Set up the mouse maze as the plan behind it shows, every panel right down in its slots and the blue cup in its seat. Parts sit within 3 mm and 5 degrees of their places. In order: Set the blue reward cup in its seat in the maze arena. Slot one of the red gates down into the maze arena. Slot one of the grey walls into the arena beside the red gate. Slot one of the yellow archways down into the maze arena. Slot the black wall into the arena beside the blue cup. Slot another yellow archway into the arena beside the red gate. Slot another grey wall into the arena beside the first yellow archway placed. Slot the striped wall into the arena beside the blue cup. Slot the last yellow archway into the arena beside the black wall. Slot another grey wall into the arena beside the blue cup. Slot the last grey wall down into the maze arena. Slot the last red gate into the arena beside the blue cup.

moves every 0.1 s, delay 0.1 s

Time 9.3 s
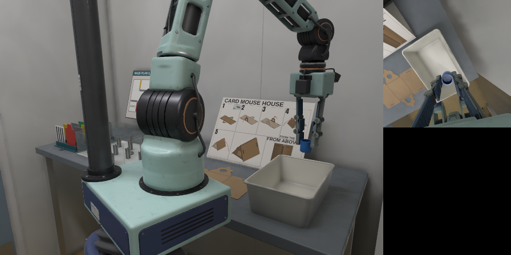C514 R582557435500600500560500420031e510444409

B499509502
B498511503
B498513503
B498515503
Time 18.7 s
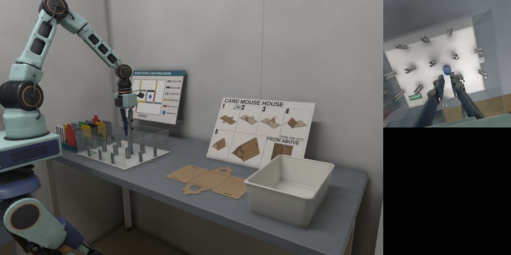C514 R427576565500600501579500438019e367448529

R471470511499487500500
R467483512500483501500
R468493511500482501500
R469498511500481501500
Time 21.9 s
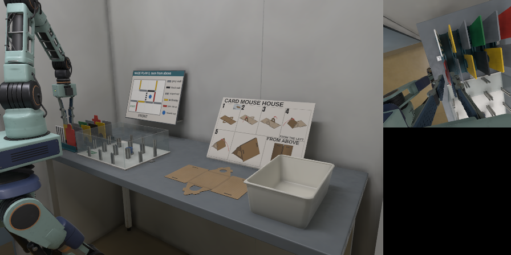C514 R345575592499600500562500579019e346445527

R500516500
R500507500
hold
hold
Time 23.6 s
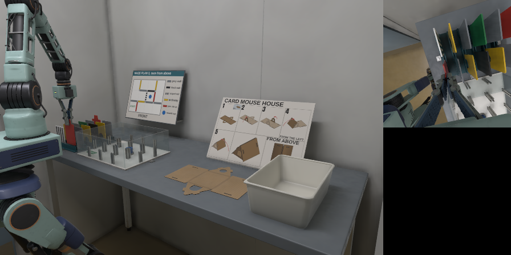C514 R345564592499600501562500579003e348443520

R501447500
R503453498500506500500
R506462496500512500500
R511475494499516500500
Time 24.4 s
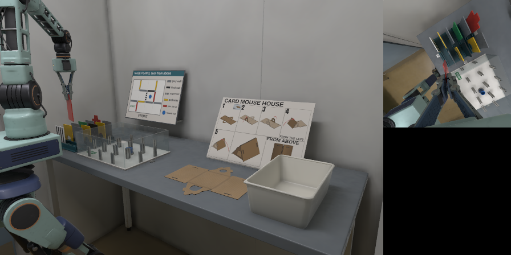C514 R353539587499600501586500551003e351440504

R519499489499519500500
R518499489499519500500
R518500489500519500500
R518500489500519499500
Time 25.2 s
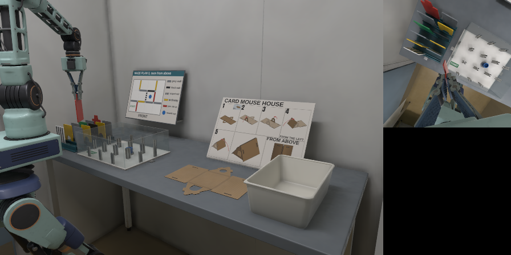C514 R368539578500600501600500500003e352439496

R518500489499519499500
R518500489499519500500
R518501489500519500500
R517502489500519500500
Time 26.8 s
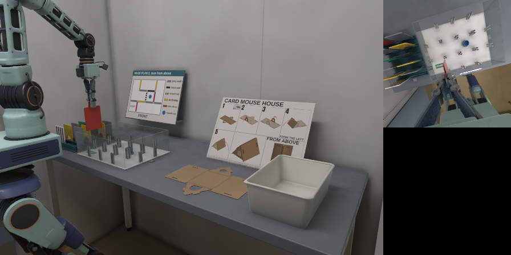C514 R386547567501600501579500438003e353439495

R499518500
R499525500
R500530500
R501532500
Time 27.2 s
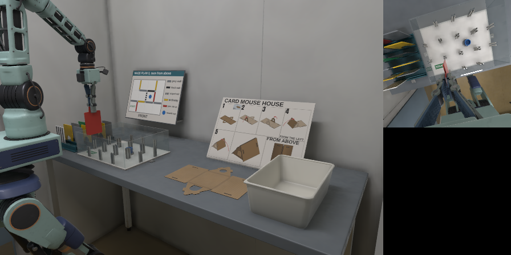C514 R386556567501600501579500438003e354439502

R500526500
R499519500
R500516499
R500518499
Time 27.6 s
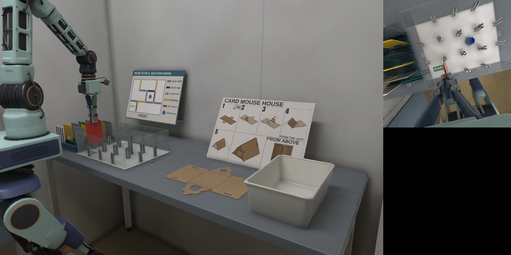C514 R386568567501600501579500438003e355440508

R500522500
R500524500
R500519500e501504518
R500511500e499503512
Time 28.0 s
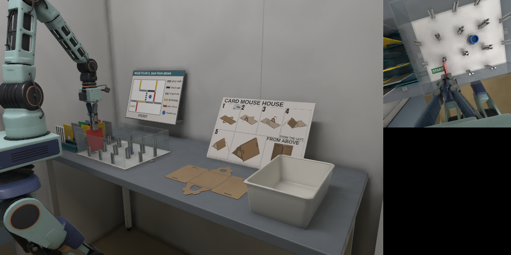C514 R386577567501600500579500438003e356442517

R499505500
hold
R500501499
hold
R500501499500500501513
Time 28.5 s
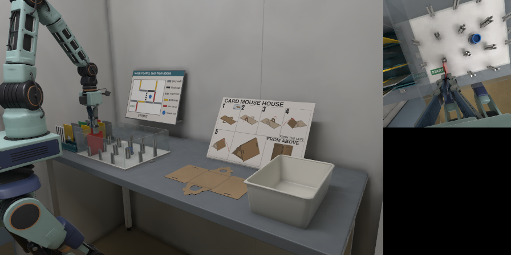C514 R386579568501600501579500438003e356442518

hold
R500501500500500500500
hold
hold
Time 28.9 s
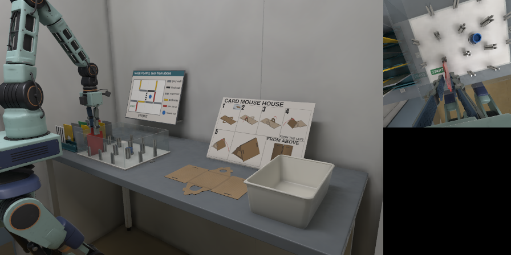C514 R386579567500600501579500438019e356442518

hold
hold
R500489501
R499478502500499500500
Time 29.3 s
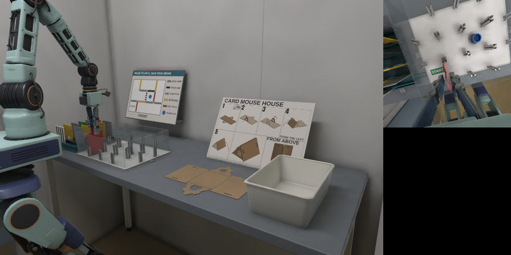C514 R386579567500600501579500438019e356442516

R494474506500494500500
R489477511500488500500
R487484514500484500500
R487490513500482500500
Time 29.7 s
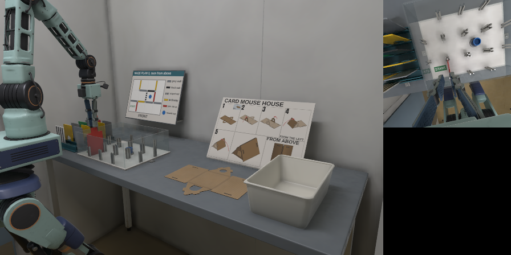C514 R383568571500600501586500448019e354440510

R487494513500481500500
R486497513500481500500
R486498513500481501500
R486499513500482501500
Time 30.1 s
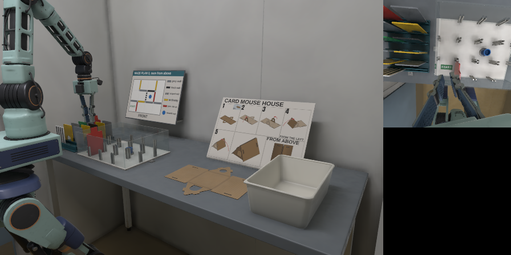C514 R377566576501600501597500474019e354441512

R487499514500482500500
R486500515500481500500
R486501514500481500500
R486500514500481500500
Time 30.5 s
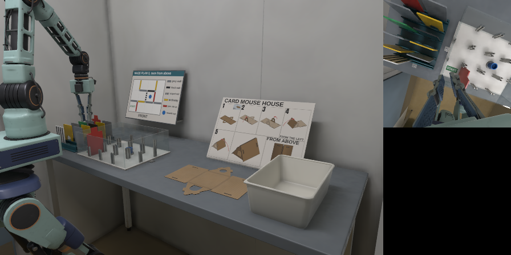C514 R370566583500600501600500506019e353442516

R486500513500482500500
R486500514500482501500
R487500513500481501500
R487500514501481500500
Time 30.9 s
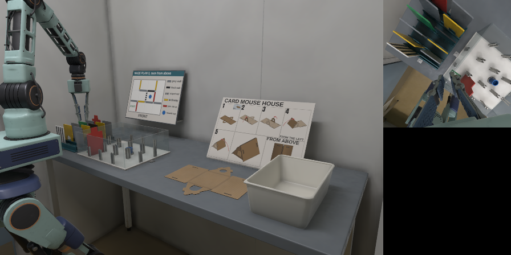C514 R364566589499600500594500533019e352443520

R486501514501482500500
R486501514500482500500
R487503513500481500500
R487503514500481500500
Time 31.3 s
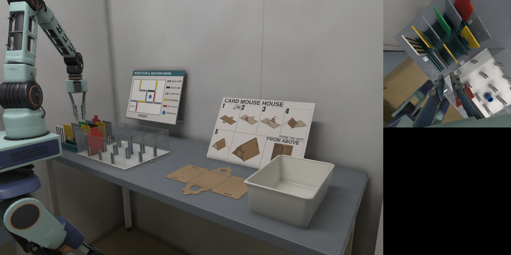C514 R359566594500600500583500555019e352444524

R487506513500481500500
R487508513501483501500
R489512510501487501500
R493513507500492500500
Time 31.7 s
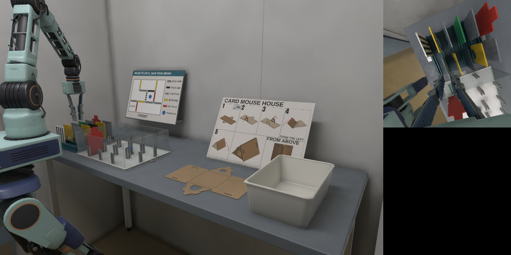C514 R353569600499600501566500575019e351446530

R497509503500496500500
R499503501
hold
hold
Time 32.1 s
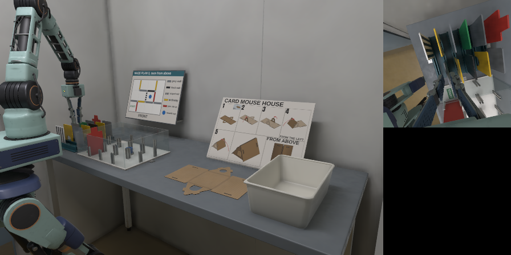C514 R352572601499600501561500579019e351447532

R500508500
R500516500
R500523500e496507514
R500525500
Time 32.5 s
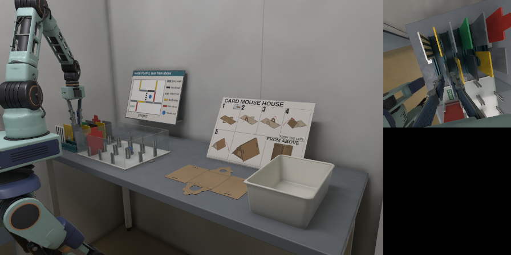C514 R352578601499600500562500579019e351449536

R500521500
R500515500
R500507500
hold
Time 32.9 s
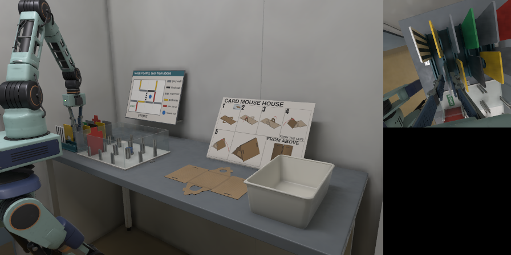C514 R352585601499600500561500579019e350451540

hold
R500500500500500500481
hold
hold
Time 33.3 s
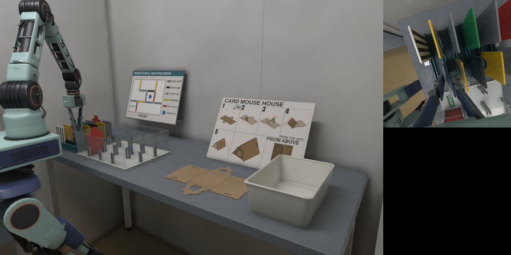C514 R352585601499600501562500579004e350451540

hold
hold
hold
hold
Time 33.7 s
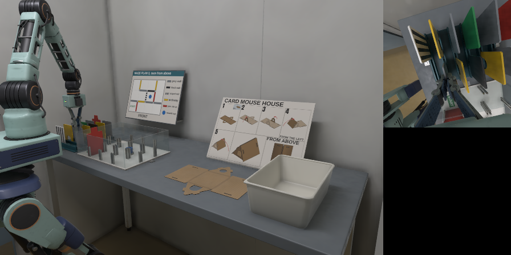C514 R352585601499600501561500579003e350451540

hold
R500490500
R500479500
R500465500
R500456500
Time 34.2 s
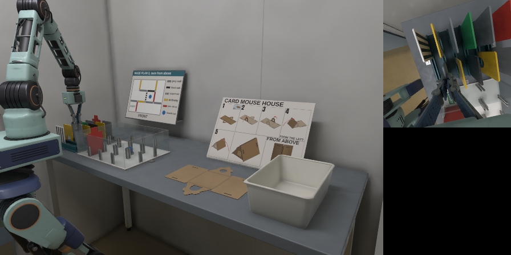C514 R352577601499600501561500579003e350448534

R500450501
R501448500
R506450497
R513454493
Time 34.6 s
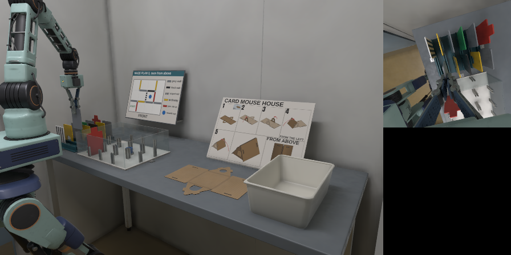C514 R353554600499600501562500579003e351443522

R526469485
R538484479
R546494474
R546500473
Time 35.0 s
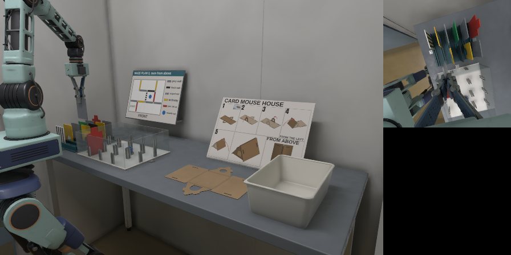C514 R370545591499600501561500579003e353441512

R542509476
R538516479
R525519486
R510516494
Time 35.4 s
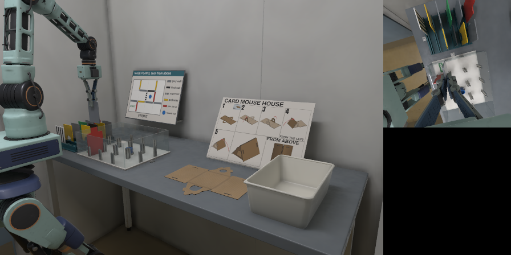C514 R383551584498600501561500579003e355441511

R502510498
hold
hold
hold
R499504501
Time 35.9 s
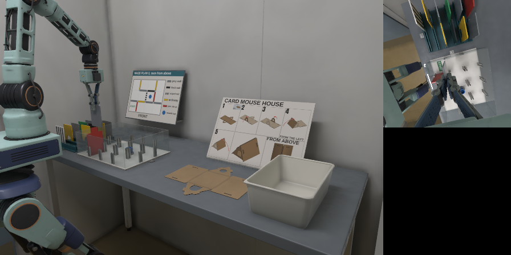C514 R384553583499600501561500579003e356441511

R499509501
R500518500
R500525500
R500530500
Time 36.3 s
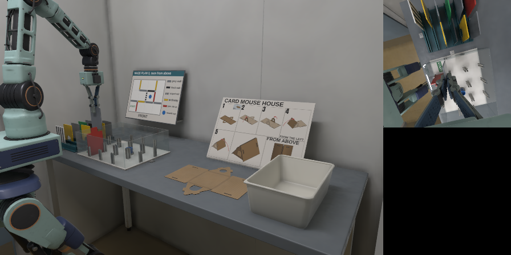C514 R384561583499600500561500579003e357442516

R500532500
R501526500
R500519499
R500517499
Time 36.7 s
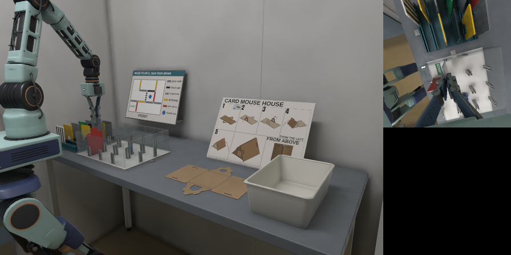C514 R384572583499600500561500579003e359444523

R500517500
R500522500e501506516
R500525500
R500520500
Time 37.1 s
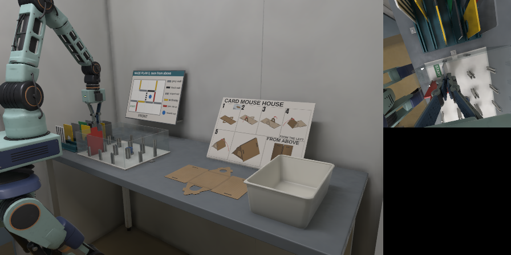C514 R383582583499600500561500579003e360447529

R500512500
hold
R500501500
hold
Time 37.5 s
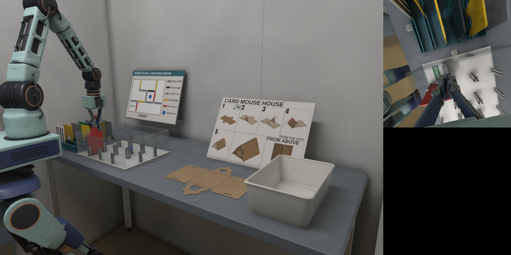C514 R384585583499600501562500579003e360448531

hold
R500502500500500500513
hold
hold
hold
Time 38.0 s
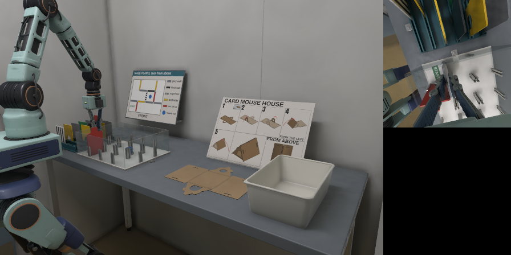C514 R384585583499600501562500579019e360448532

hold
hold
R500489500
R499477500
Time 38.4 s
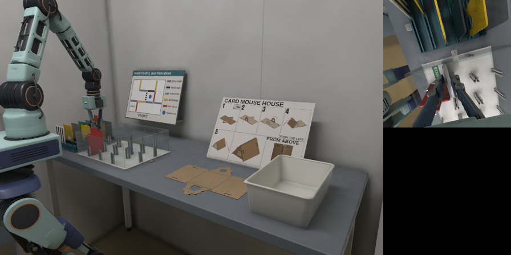C514 R384584583499600500562500579019e360447531

R497465504
R492460509
R482466521
R472478531
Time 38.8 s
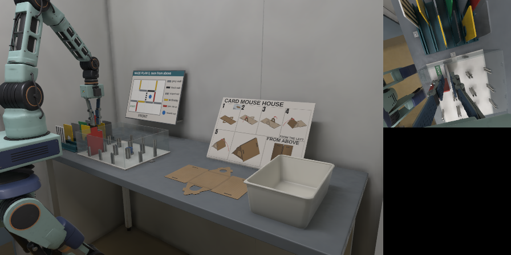C514 R378567589499600501562499579019e357444522

R467491537
R465498538
R465506537
R469511534
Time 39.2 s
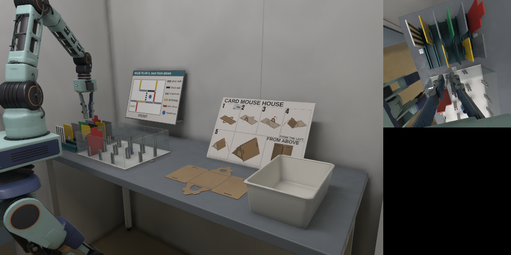C514 R365566603500600500562500579019e353447532

R479514523
R490514511
R497510503
hold
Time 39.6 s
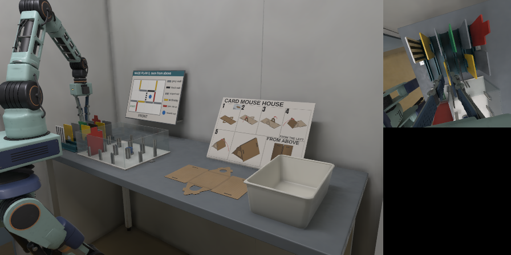C514 R359572610499600500562500579019e352451539

R500500500
hold
R500501500
R500507500
R500515500
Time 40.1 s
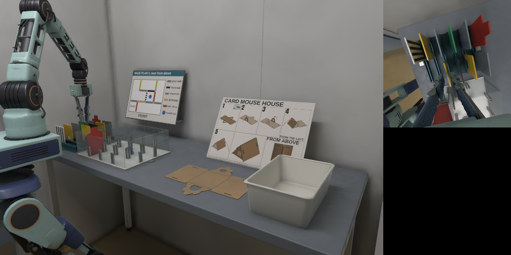C514 R359572610499600501562500579019e352451539

R500523500e496507513
R500525500500500499500e496509515
R500522500
R500515500
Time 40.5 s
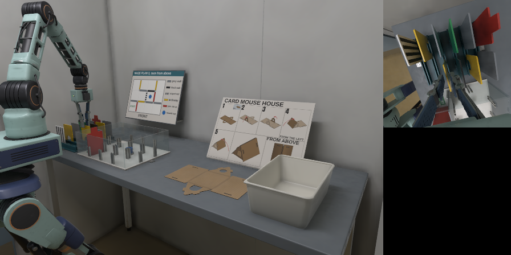C514 R358582610500600500562500579019e351454545

R500508500
hold
hold
R500499500500500500481
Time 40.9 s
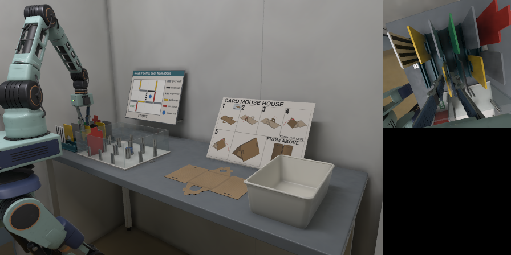C514 R359585610500600501562500579019e351455546

hold
R500500500
hold
hold
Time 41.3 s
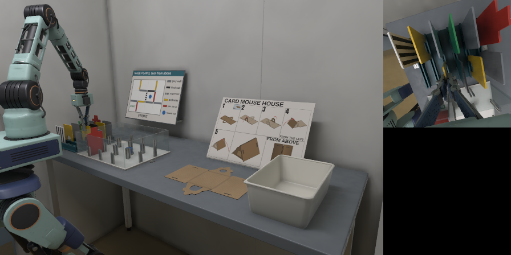C514 R359585610500600501562500579003e351455546

hold
hold
hold
R500490500
R500477500
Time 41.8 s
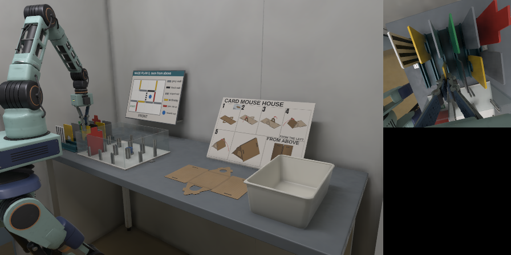C514 R359585610500600500562500579003e351454545

R500462500
R500453500
R500447501
R501447500499501500500
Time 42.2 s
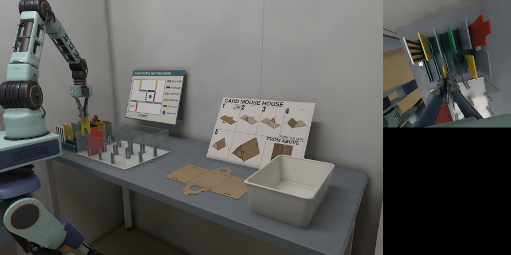C514 R359564610500600501562499579003e351448535

R505452500499506500500
R510461499500512500500
R516474499500516501500
R520485497499518501500
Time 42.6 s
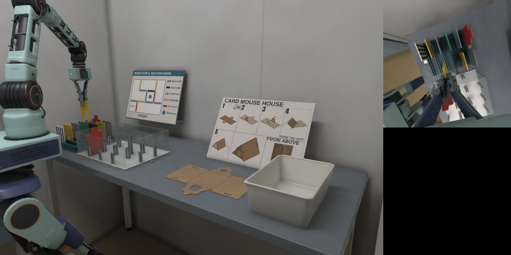C514 R362547609500600501573500569003e352445528

R523493497499519500500
R524497497500520499500
R524498497500520499500
R523499497500519500500
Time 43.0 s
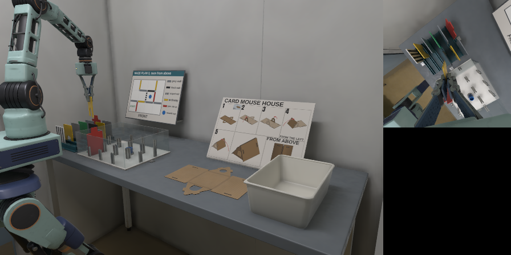C514 R373545608500600500590500544003e354445527

R524500497500519500500
R524501497500519500500
R524500497500519499500
R524500497500519499500
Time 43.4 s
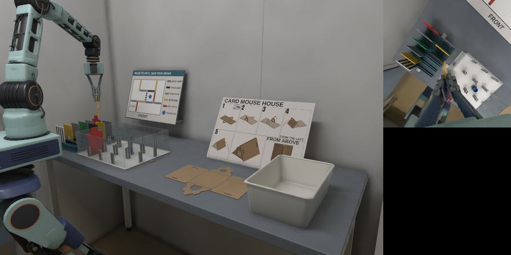C514 R382545607500600500598500521003e356446529

R525500496500519500500
R524500496501519500500
R524500497501519499500e501502505
R523500497500519499500
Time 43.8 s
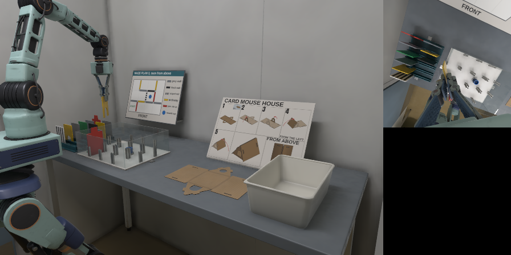C514 R392545606500600501600500492003e357447530

R523500497500518500500
R525501497500519500500
R524502497500519500500
R524504497500519500500
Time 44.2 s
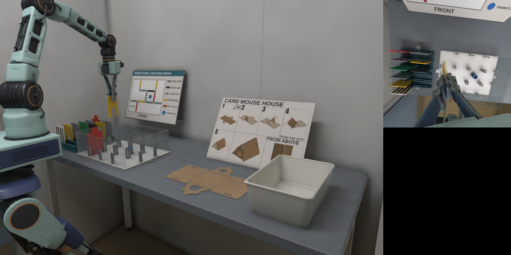C514 R403545604500600501593500464003e359448533

R524507497500519499500
R524512496500518499500
R516517497500511500500
R509517499501506500500
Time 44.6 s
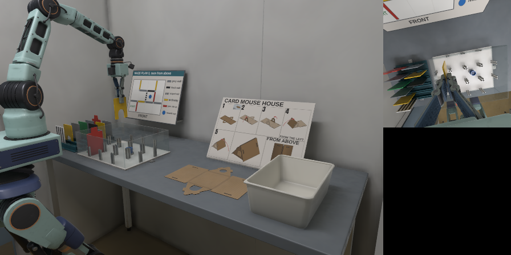C514 R413549603501600500581500441003e362451538

R504511499
hold
hold
hold
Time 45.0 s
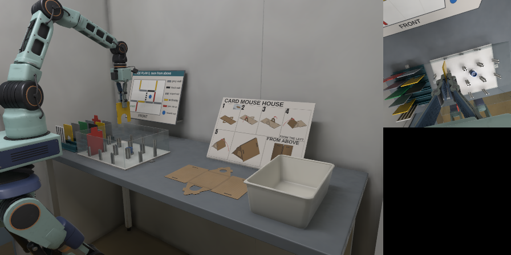C514 R414553603501600501579500438003e363451538

R499504501
R499509501
R499518500
R500525500
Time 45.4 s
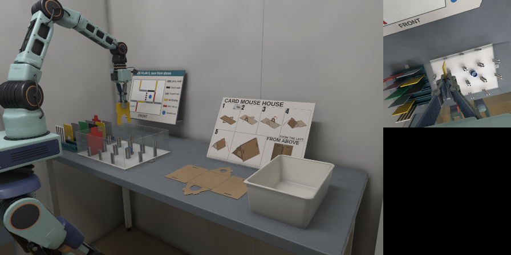C514 R414557603501600501579500438003e363452540

R500531500
R500532500
R500527499
R500519499
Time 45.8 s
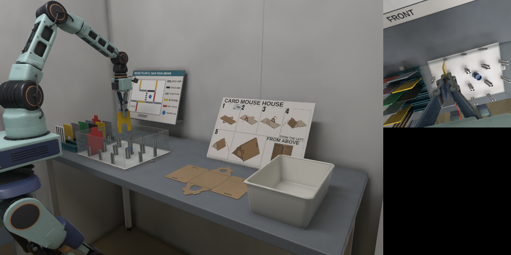C514 R414570603500600501579500438003e365455545

R500517500
R500518501
R500522500
R500524499
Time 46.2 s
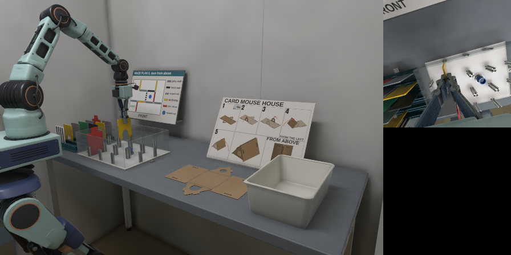C514 R414577603500600501579500438003e367458548

R500520500e500508510
R500512500
R499505500
hold
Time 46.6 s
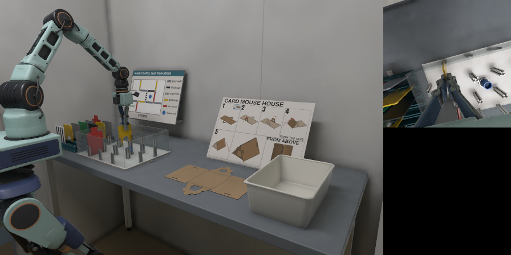C514 R414584603501600501579500438003e367461551

hold
R499502500500500500513
hold
hold
